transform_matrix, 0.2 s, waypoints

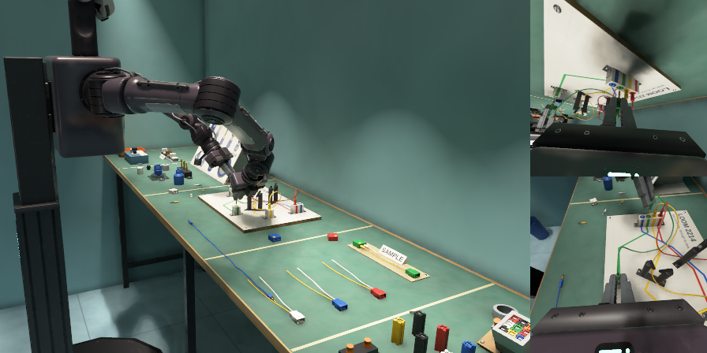R 480 -123 80, -2 71 -71, 100 2 0, 7. L 570 97 82, 38 -60 -71, 83 55 -2, 7. Base. Camera -156 -1426 526, 48 84 -25, 87 -49 2
right matrix: -0.018 1.000 -0.016 0.480 0.707 0.024 0.706 -0.123 0.707 0.001 -0.708 0.080; gripper: 0.007
left matrix: -0.402 0.832 0.383 0.570 0.580 0.554 -0.597 0.097 -0.709 -0.018 -0.705 0.082; gripper: 0.007
base: 0.000 0.000 0.000

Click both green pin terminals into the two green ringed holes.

right matrix: -0.022 1.000 -0.012 0.479 0.707 0.023 0.707 -0.123 0.707 0.007 -0.707 0.075; gripper: 0.000
left matrix: -0.401 0.832 0.384 0.571 0.579 0.555 -0.597 0.097 -0.710 -0.018 -0.704 0.077; gripper: 0.000
